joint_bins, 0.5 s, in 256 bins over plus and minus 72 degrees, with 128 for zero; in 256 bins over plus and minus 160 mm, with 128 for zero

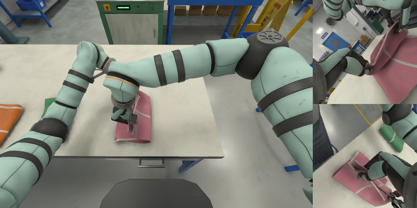R joints 103 21 -84 99 -113 80 167, 368 90 887, 0 -43 -90, 1 90 -43, 2, tips 11 27 106, 14 42 105, 1 42 107. L joints 53 26 -12 78 132 -121 -25, 516 93 888, -9 -31 -95, 25 91 -32, 0, tips 17 -30 105, 19 -45 106, 4 -42 105. Torso joints 200. Base. Head 0 46. Camera 166 2 1307, 56 0 -83, 0 -100 0

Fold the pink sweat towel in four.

131 108 121 104 130 134 121 0 128 128 128 128 128 128 128 128 128 129 129 130 105 148 112 112 0 128 128 128 128 128 128 128 128 128 128 128 128 128 128 128
